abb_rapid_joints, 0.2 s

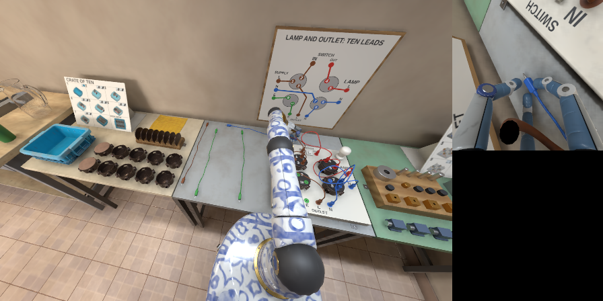R joints -9 80 -21 32 -24 65 -87, 750 -125 20, 16 -66 -73, -18 71 -68, 23, tips 0 -20 147, 17 10 147, -17 10 147. Torso joints 519. Base. Head 12 52. Camera 14 166 717, 61 12 -78, 20 -98 0
MoveAbsJ [-9.3,80.0,-21.2,32.4,-24.1,64.7,-87.5], vmax, fine, tool0;
g_MoveTo 23.3;
Set_thumb [0.0,-20.0,147.0];
Set_index [17.2,9.6,146.7];
Set_middle [-16.8,9.5,146.6];
Set_torso [518.9];
Set_base [0.0,0.0,0.0];
Set_head [11.6,51.6];

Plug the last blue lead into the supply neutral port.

MoveAbsJ [-9.1,80.4,-21.2,31.9,-24.1,64.7,-87.6], vmax, fine, tool0;
g_MoveTo 24.2;
Set_thumb [0.0,-20.6,147.0];
Set_index [17.2,10.1,146.9];
Set_middle [-17.1,10.4,146.9];
